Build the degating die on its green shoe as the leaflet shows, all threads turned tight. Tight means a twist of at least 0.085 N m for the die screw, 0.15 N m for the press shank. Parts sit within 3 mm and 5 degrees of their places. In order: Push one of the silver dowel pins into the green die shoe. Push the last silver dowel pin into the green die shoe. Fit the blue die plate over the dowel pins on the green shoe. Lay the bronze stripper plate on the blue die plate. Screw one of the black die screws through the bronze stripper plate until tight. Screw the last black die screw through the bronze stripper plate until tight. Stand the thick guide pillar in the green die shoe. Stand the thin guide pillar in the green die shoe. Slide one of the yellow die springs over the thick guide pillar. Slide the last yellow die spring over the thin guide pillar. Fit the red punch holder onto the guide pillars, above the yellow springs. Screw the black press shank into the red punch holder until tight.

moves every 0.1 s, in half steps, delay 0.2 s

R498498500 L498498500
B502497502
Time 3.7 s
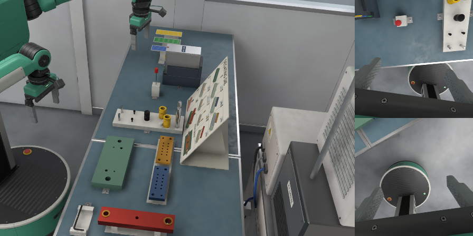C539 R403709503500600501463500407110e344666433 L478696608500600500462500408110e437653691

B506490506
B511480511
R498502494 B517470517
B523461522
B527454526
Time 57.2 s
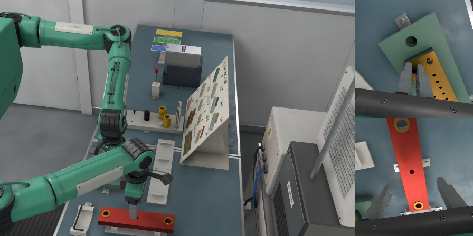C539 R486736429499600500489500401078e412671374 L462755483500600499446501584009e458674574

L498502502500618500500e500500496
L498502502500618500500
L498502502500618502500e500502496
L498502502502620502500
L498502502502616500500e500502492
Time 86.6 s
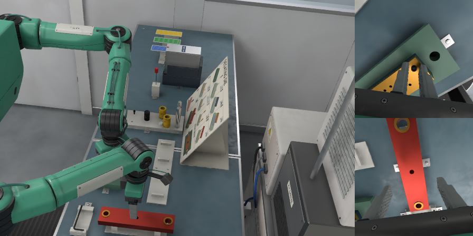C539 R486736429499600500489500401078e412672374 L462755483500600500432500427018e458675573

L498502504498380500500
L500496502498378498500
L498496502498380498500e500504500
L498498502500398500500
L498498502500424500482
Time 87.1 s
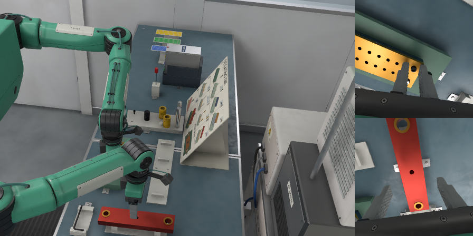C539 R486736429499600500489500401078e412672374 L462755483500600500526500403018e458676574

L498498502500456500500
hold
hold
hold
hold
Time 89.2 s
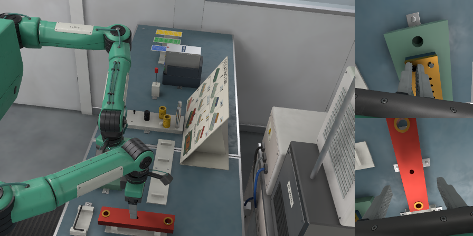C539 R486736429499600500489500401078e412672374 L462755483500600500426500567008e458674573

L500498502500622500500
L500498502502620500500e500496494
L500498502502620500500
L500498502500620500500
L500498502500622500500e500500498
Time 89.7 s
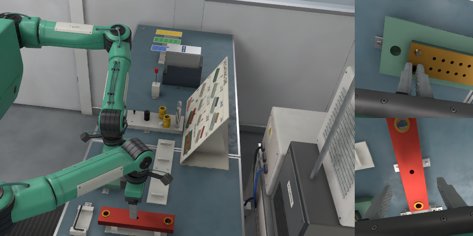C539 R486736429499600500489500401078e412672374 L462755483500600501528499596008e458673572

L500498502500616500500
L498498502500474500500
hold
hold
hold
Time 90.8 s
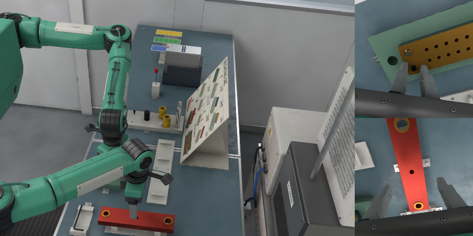C539 R486736429499600500489500401078e412672374 L462755483500600500557500582022e458674573

L498486502500494500500
L498478504500484500500
L500474508500464498500
Re506502504 L499474516498442498500e499484516
L501474534498422500500e499480534
L506474554500408500500
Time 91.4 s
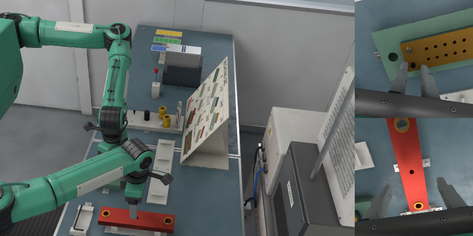C539 R486736429499600500489500401078e412672374 L462751484500600500545500589022e458672574

L509476574500404500500
L509484588500406500500
L511488596500416500500e485492590
L511492590500430500500e481490583
L508496570500446498500e484496563
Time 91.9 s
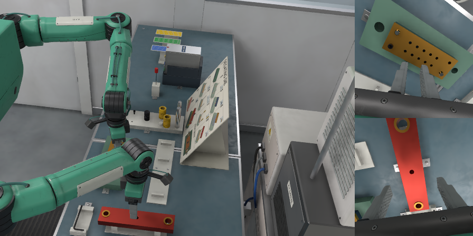C539 R486736429499600500489500401078e412672374 L464746499500600500467500594022e457668589

L506498556500454500503e486502548
Re502504504 L508496560500444500500e482494553
L507502576500426500500e476500563
L511498588500412500500e470500571
L511496590500410500500
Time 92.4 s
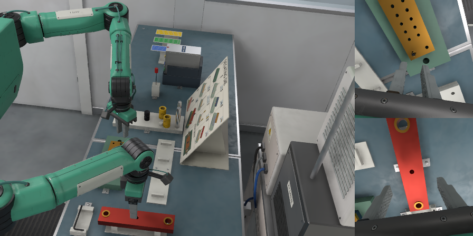C539 R486736429499600500489500401078e412672374 L467745518500600500422500562025e452666607

L509496582500418500500
L508498570500430500500
L508498564500444500500
L508500566500448500500e468498545
L509502580500438500500
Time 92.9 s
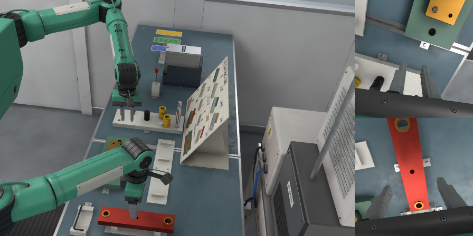C539 R486736429499600500489500401078e412672374 L470744542500600500401500486025e441666629

L511504592500424498500
L509510590500412500500
L507516580500406500500e461510543
L508520558502406500500e473506529
L505522538502412500500e485506516
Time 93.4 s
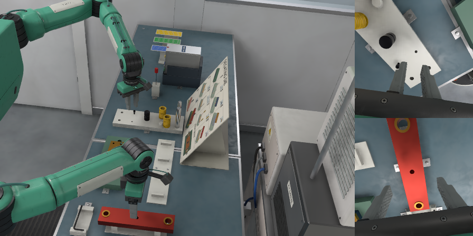C539 R486736430499600500489500401078e412673374 L473746562500600499425500433025e430667642

L501520520500432500500
L500514508500452498500
L498506502500476500500
hold
hold
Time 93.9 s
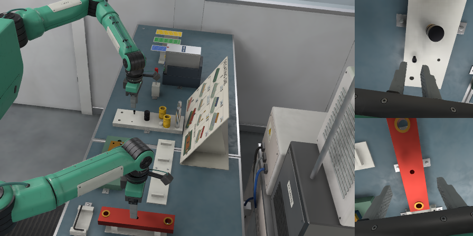C539 R486736430499600500489500401078e412672374 L474752571500600500488500401025e426670647

hold
hold
L498498498
L498498496
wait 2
L498502500
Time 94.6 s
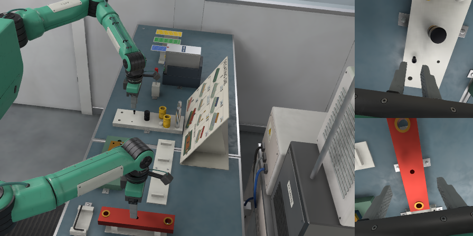C539 R486736430499600500489500401078e412672374 L474751571499600500489500401025e426669646

L496520500500500498500
L496538500
L498540500
L500532500
L498518500
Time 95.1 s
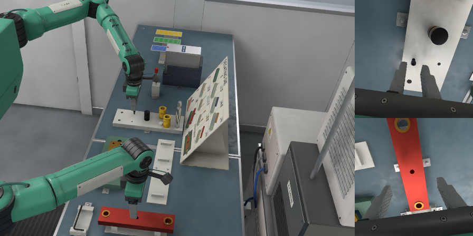C539 R486736429499600500489500401078e412672374 L474757571500600500489500401025e427672646

hold
hold
L498498500502500500475
hold
hold
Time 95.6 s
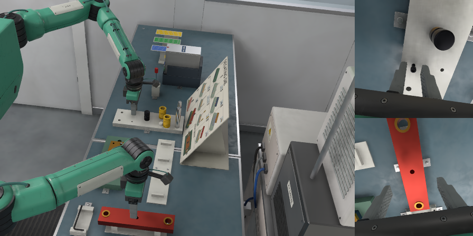C539 R486736430499600500489500401078e412672374 L474760571500600500489500401025e427673645

hold
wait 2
L498478500
L498458500
Re506502504 L496454496498498500500e498478502
L492462488500496500500
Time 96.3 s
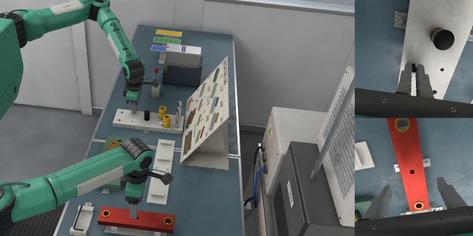C539 R486736430499600500489500401078e412672374 L474758571500600501489501401009e427672646

L493470480500490500500
L491474472500484500500
L484472451500476500500
L476468429500470500500
L473468413500470500500
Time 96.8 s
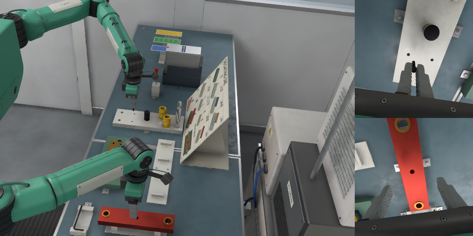C539 R486736430499600500489500401078e412672374 L473750567500600500496500400009e428669645

L471474407500472500500e550488440
L469478403500474500500e552486432
L471482405500476498500e551490426
L471484405498476498500e547496424
L469488405498472500500e545500417
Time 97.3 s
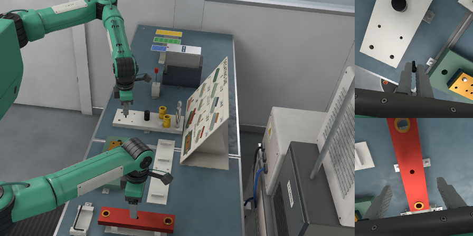C539 R486736429499600500489500401078e412672374 L466742542500600501524501403009e442665627

L471494411500470500500
L475502423500468500500
L482506445498472500500
L489510468498480500500
L493516482498488500500
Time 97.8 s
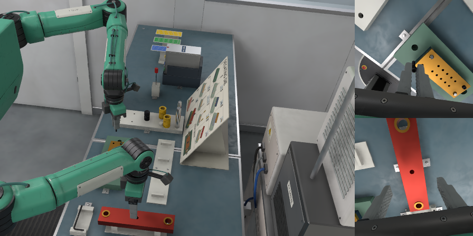C539 R486736429499600500489500401078e412672374 L459741520500600501547501412009e451665610

L494520490
L496512496
L498502500500500498500
hold
hold
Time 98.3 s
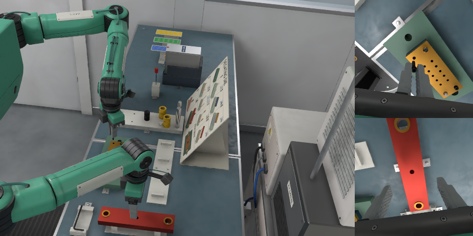C539 R486736429499600500489500401078e412672374 L458745515499600500556500417009e453668605

hold
hold
hold
L500500504
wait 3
L498512500498500500500
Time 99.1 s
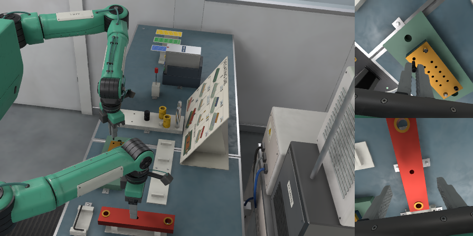C539 R486736429499600500489500401078e412672374 L458745515500600500556500417009e453668605

L496524500496500498500
L498528502496500498500e500510500
L498522502e502508498
L498510500
hold
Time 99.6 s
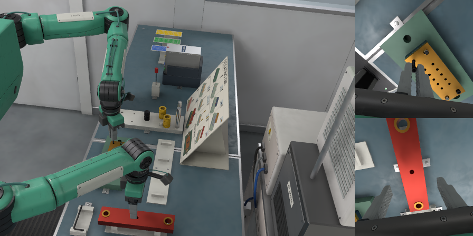C539 R486736429499600500489500401078e412672374 L458750515501600498556498417009e453671606

hold
L498508502
L498518502
L498522502
L498518502
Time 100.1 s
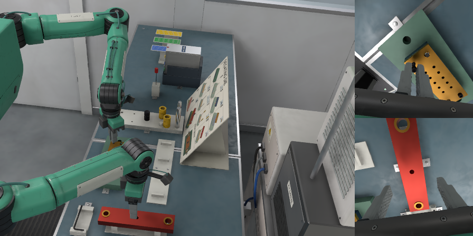C539 R486736429499600500489500401078e412672374 L458752515501600498556498417009e453671606

L500510502
L498504502500508500500
L498504502500548500500
L498504502500592500500e502492494
L498504500500614502500
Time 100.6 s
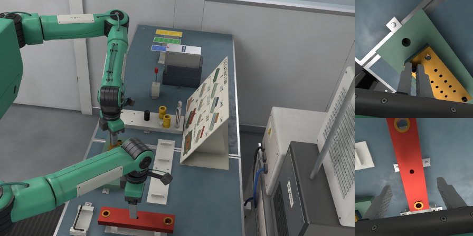C539 R486736429499600500489500401078e412672374 L458755515501600498550498414009e453674605

L498504500502618502500
L498504500500620500500e504494494
L498504500500618500500
L498504500500618502500
L498504500502620502500e504496490
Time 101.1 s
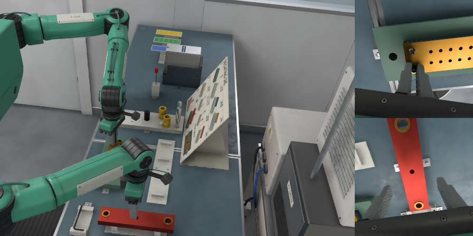C539 R486736429499600500489500401078e412672374 L458755515499600498451498413009e453671605

L498504500500620502500
Re504500504 L498504500500620500500e502492488
L498504500500620500500
L498504500500620502500
L496504500500618502500e502498492
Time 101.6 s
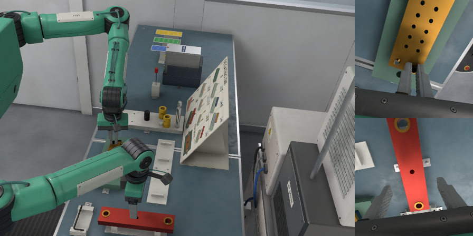C539 R486736429499600500489500401078e412671374 L458755515498600500400498502009e454669603

L496504502500618500500
L498504502502620500500e502494492
L498504502502620502500
L498504502502620502500e502492490
L498504502502620502500
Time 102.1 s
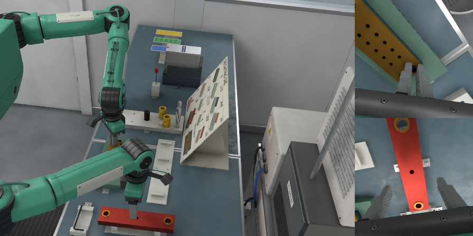C539 R486736429499600500489500401078e412672374 L458755515500600502456498590009e454667601

L498504502502618502500
L498504502500618502500e500496498
L498504502500618502500
L498504502500614500500
L498504502500596500500e500498500
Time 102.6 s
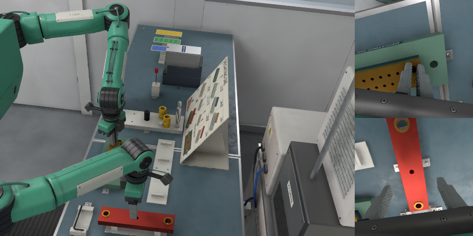C539 R486736429499600500489500401078e412672374 L458755515501600502559498581009e454665600

L500504502502570500500
L500504504502538500500
hold
hold
hold
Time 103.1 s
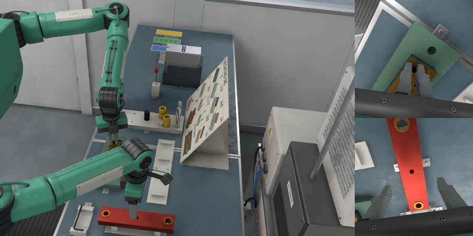C539 R486736429499600500489500401078e412672374 L458755515502600501595498530009e454663600

L498498502
hold
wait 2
L500498502500500500510
L500498502500500500509
hold
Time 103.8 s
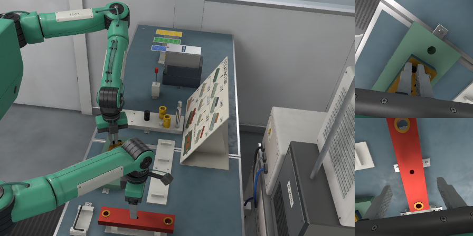C539 R486736429499600500489500401078e412672374 L458755515502600501595498530009e454663600

L498500502
L498500502498482500500
L496502502498436502500
L496502502498396504500e500512506
L498500502498380502500
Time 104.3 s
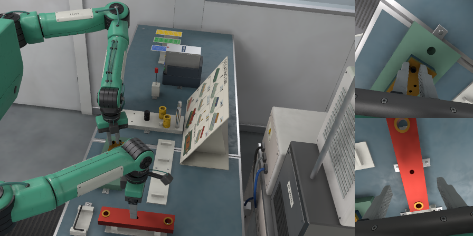C539 R486736429499600500489500401078e412672374 L458755515502600500592498540018e454665601

L500500500498380498500
L498500500498378498500e500508502
L498498502500378498500
L498498502500380498500
L498498500498378498500e500508502
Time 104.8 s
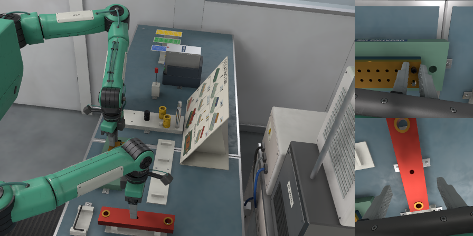C539 R486736429499600500489500401078e412672374 L458755515500600500517500598017e454666602

L498498502498378498500
L498498502500378500500e500510500
L498500502500380500500
L498498500500378498500e502508500
L498496502498378498500
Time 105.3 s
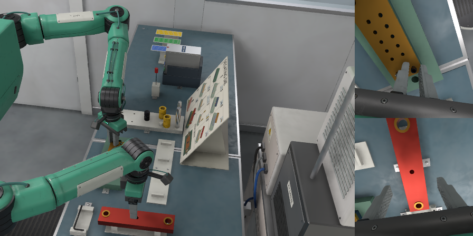C539 R486736429499600500489500401078e412672374 L458755515500600500413500550018e454669603

L498498502498380498500e500510502
L498502502500378500500
L498496500500378500500e502508498
L498496500498378498500
L498498502498380498500
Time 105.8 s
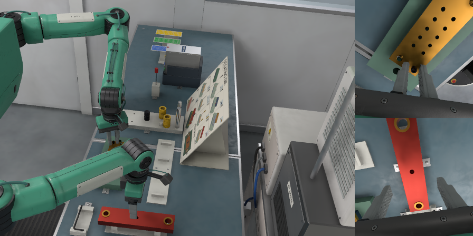C539 R486736429499600500489500401078e412671374 L458755515500600500412500453018e454671603

L498498502498380498500e500508500
L498498502500380500500
L498496500500378500500
L498498500498378498500
L498500502498380498500e498514504
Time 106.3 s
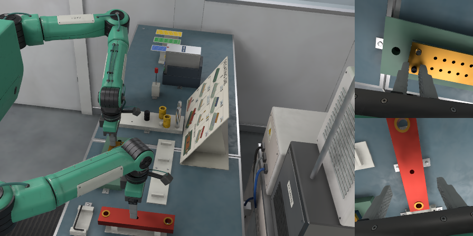C539 R486736429499600500489500401078e412672374 L458755515500600500504500400018e453673604

L498498502500388498500
L498498502500410500500
L498500502500438500483e500504500
L498498502500472498500
L498498500500492498500
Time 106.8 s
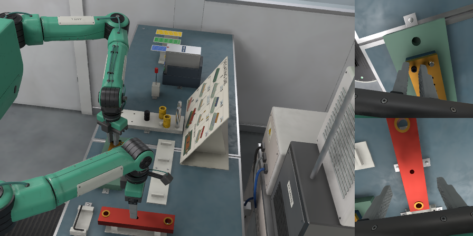C539 R486736429499600500489500401078e412672374 L458755515499600500590501457018e453677605

hold
L498498500498520500500
L498498500500566502500
L498498500500604502500
L498498500500618500500e502488494
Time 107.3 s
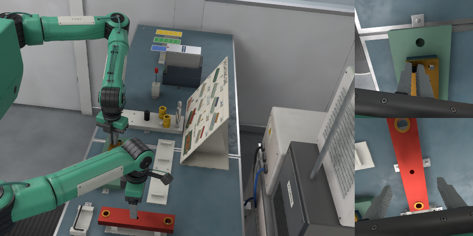C539 R486736429499600500489500401078e412672374 L458755515500600500588500453009e453676605

L498498500500620500500
L498498502500622502500e502486492
L498498502500620502500
L498498502502622500500
L498498502502622500500e504488492
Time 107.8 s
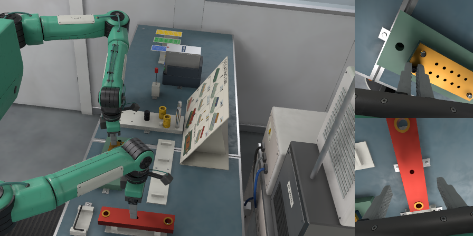C539 R486736429499600500489500401078e412672374 L458755515500600500510500401009e453673604

L498498502502620502500
L498498502502622502500
L498498502500622500500e502494496
L498498502500620500500
Re504500502 L498498502502622500500e502488494
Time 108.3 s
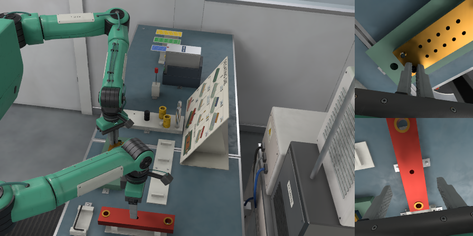C539 R486736429499600500489500401078e412672374 L458755515500600500415500448009e454671603

L498498502502622502500
L498498502502622502500e502488492
Re506504504 L498498502500622500500
L498498502500620500500
L498498502500620502500e500496498
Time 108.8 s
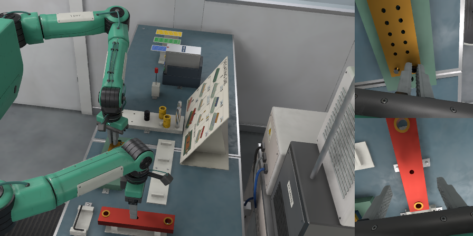C539 R486736429499600500489500401078e412671374 L458755515500600500423500563009e454667602

L498498502500622502500
L498498502500624500500e500492496
L498498502502622500500
L498498502502620500500e502492492
L498498502500620502500
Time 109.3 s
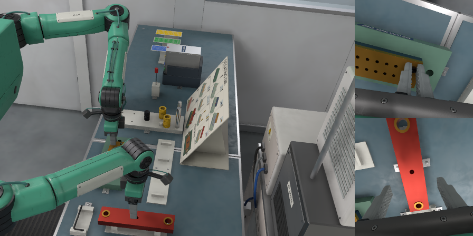C539 R486736429499600500489500401078e412672374 L458755515500600500524500597009e454666602

L498498502500614502500
L498496502500594500500
L498496502500566500500e500494496
L498496502500532500500
L498496502500510500500
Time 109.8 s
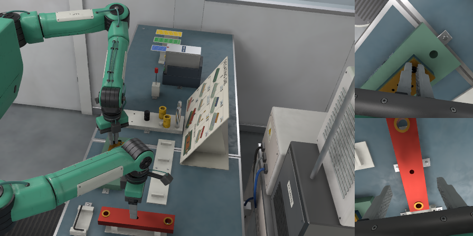C539 R486736429499600500489500401078e412671374 L458755515500600500592500540009e454665602

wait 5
L498494502
hold
hold
L498494502500500500510
L498494502500500500509
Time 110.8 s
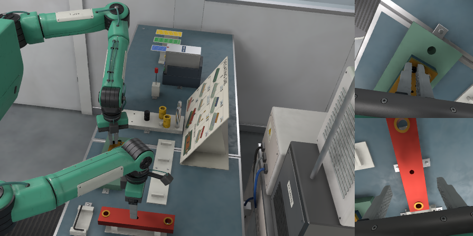C539 R486736429499600500489500401078e412671374 L458755515500600500596500526009e454664601

hold
hold
L498500500500482500500
L498500500500436500500
L498500502500396498500e500506500
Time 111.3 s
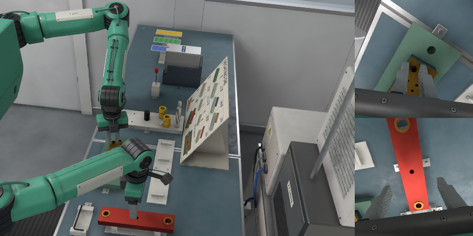C539 R486736429499600500489500401078e412671374 L458754515500600500596500526018e454664601

L498500502500380498500
L498498502500380498500
L498496502498378500500e500508504
L498498502498378500500
L498498500500378498500e502504496
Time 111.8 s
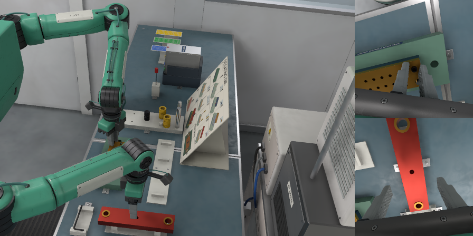C539 R486736429499600500489500401078e412672374 L458755515500600500542500591018e454666602

L498500502500378498500
L498498502500378498500
L498500502500380498500e500512502
L498498502498378498500e500506498
L498498500498378498500
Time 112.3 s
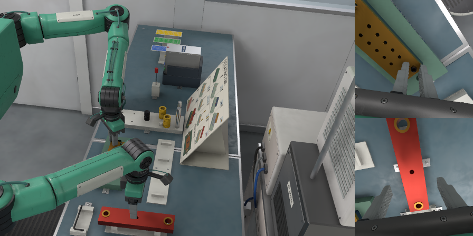C539 R486736429499600500489500401078e412672374 L458755515500600500428500570018e454668602

L500496500498378500500e500508502
L498500502500378500500
L498498502500378500500
L498500502498380498500e500512502
L498498502498380498500
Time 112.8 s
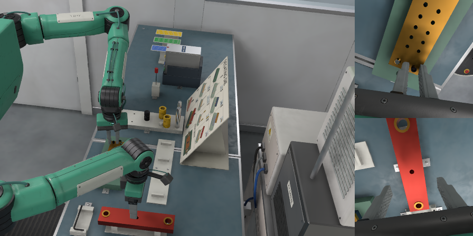C539 R486736429499600500489500401078e412671374 L458754515500600500406500465018e454670603

L498498502500378498500e500510502
L498498502500378500500
L498498500498380500500e500508498
L498498500498380498500
L498498500500378498500
